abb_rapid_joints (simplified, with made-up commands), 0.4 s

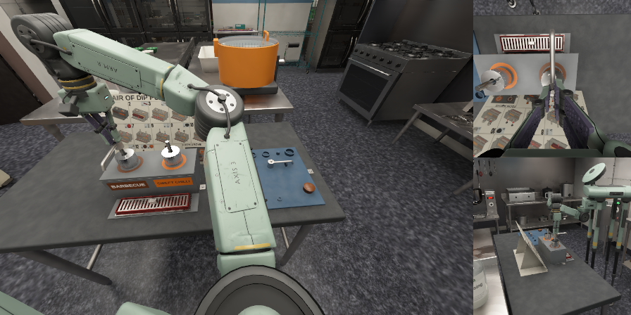R joints -22 111 -77 71 -74 108 -104, 506 498 1040, 1 1 -100, -37 93 1, 6. Torso joints 602. Base. Camera 233 23 1336, 69 22 -69, 30 -95 0
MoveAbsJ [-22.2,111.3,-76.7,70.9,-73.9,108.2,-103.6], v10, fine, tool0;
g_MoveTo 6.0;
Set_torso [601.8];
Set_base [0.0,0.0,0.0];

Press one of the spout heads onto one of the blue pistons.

MoveAbsJ [-22.6,111.4,-76.8,69.7,-73.4,108.7,-104.2], v20, fine, tool0;
g_MoveTo 19.2;
